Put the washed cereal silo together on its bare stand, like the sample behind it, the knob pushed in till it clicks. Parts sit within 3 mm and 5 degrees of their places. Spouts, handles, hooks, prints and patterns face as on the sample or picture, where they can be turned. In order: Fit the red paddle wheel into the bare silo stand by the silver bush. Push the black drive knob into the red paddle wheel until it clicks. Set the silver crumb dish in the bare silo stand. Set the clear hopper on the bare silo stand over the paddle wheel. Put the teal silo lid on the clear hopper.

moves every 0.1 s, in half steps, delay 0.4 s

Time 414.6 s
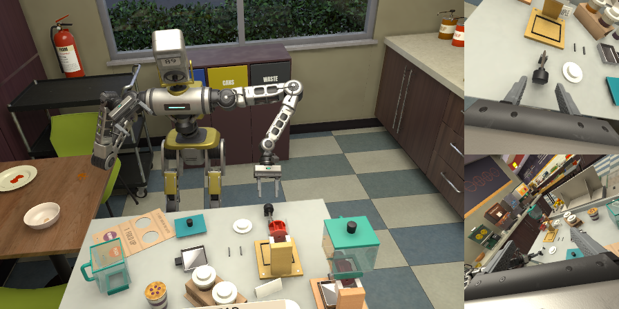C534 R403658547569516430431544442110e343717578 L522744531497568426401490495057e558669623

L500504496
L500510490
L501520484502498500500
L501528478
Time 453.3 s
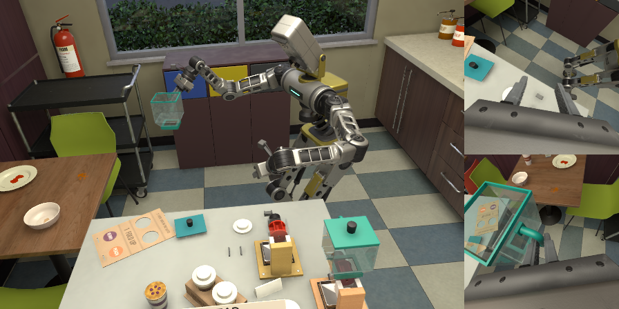C534 R415682639437570465452500588011e483696697 L518704519470570564591500542056e596677514

L502500500 B500500575
B500500577
R502498500 B500500579
B500500580
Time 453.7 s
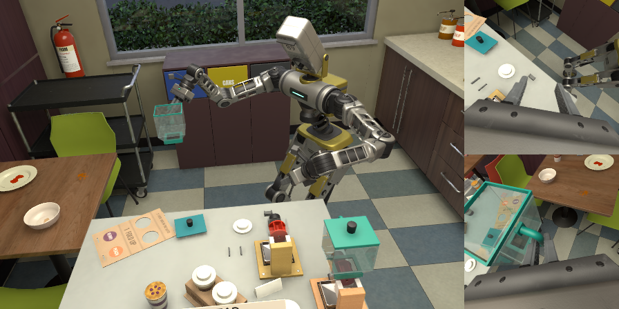C534 R420683600447569452433500574011e474697670 L548704507457570556580500561056e627677520

B500500579
B500500577
B500500575
B500500571
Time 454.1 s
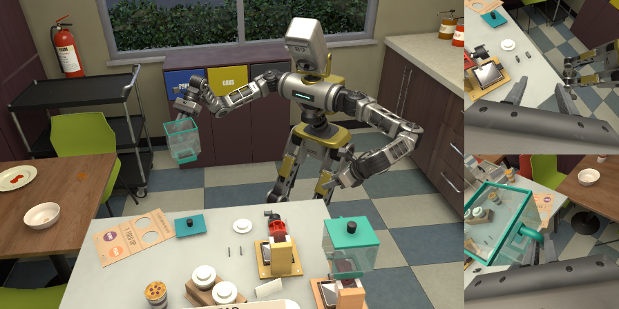C534 R434682566458569442419500559011e471697649 L578704501446570546565500576056e649677529

B500500566
B500500560
B500500554
R498498502 B500500547
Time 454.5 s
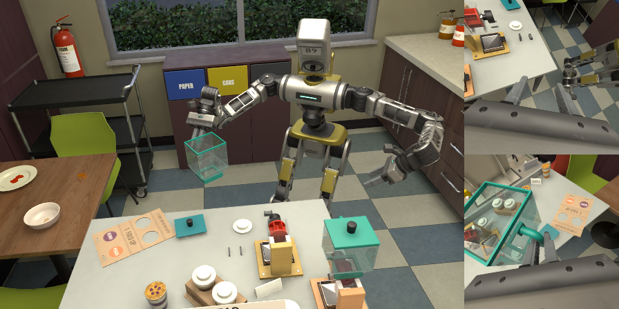C534 R460682529474569433406500535011e475697615 L616704503436570530543500590056e680677552

L498500500 B500500538
B500500529
R498498502 B500500520
B500500512
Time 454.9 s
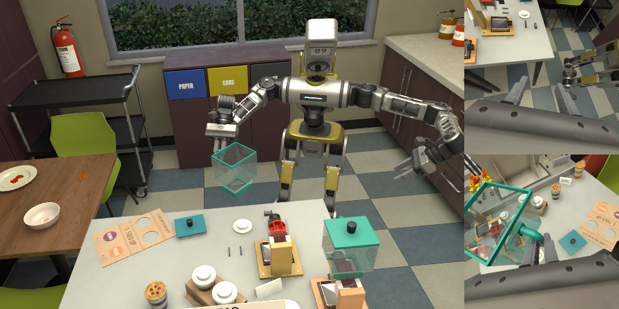C534 R479682510485569430402500521011e480697600 L637704509432570520529500596056e692677565

R498498502 L498498500
hold
L498500500
hold
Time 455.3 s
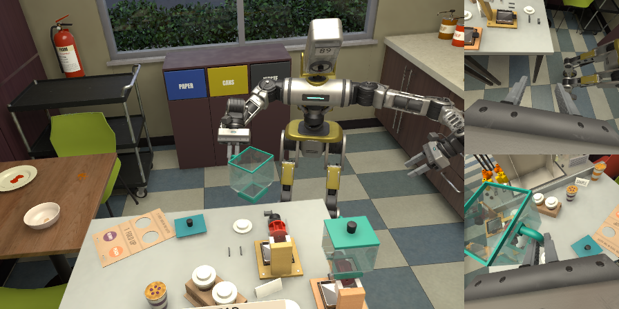C534 R490682502491569429401500513011e485697590 L648704514430570515521500598056e699677575

R500498500500502500500
hold
hold
R502498500498500498500
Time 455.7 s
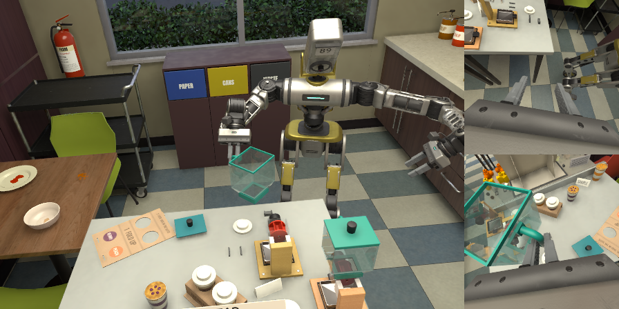C534 R490682502491569429401500512011e485697590 L648704514430570515521500598056e699677576

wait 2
R506498498498504500500
R514500494498510500500e502490494
R528500489500518498500e504480490
R536502485500526498500e515480482
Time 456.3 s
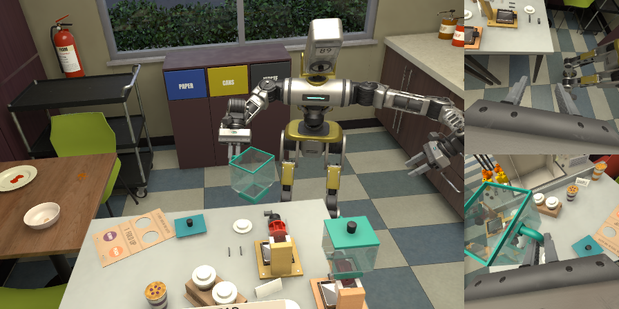C534 R490682502490569429401500513011e485697590 L648704514430570515521500598056e699677576

R543502481498530498500e521472475
R549502478498532498500e523462473
R549500480498534498500e531456469
R551502480498536498500e541454467
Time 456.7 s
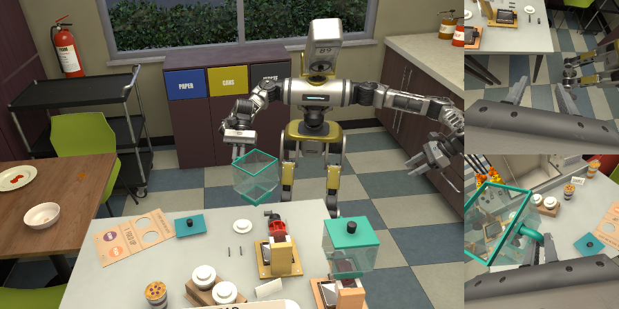C534 R494683500483570430403500524011e486695589 L648704514431570515521500598056e699677576

R551502480498536498500e549452466
R551504480500534500500e557452468
R551506480498534500500e567452470 Le500502498
R549508478498534498500e573452474
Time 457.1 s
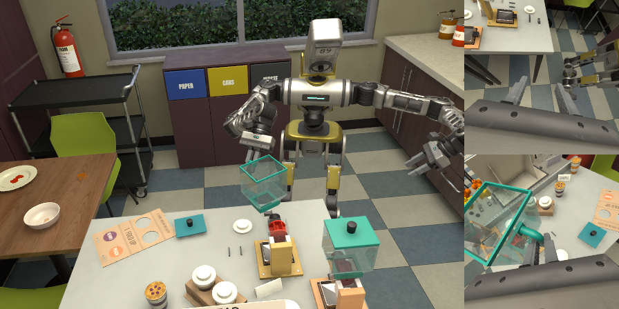C534 R505684495465570437412500548011e492687582 L648704514431570515520500598056e699677576

R541510479498528498500e571462480
R531514481498520498500e564476484
R520514487498512500500e542486491
R510508492498506500500e520488497
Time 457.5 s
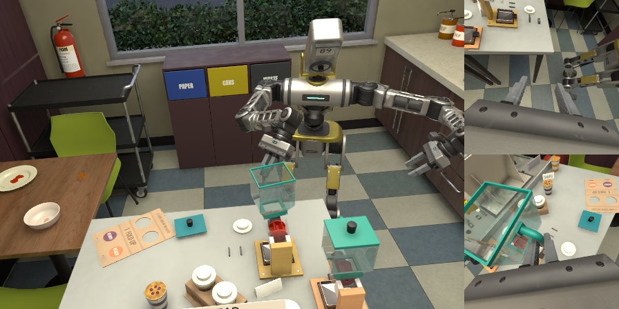C534 R516685491449570449429499570011e505676575 L648704514431570515521500598056e699677576

R504502496e506492500
Re498492500
R502500498
hold
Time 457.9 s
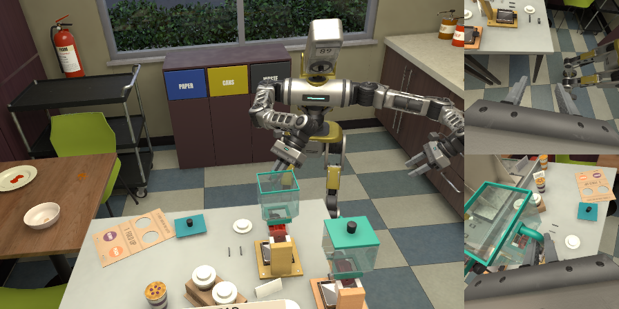C534 R522689487443570457440500580011e519669572 L648704514430570514521500598056e699677576

R500500500
hold
hold
R500502500498502502500e500492500
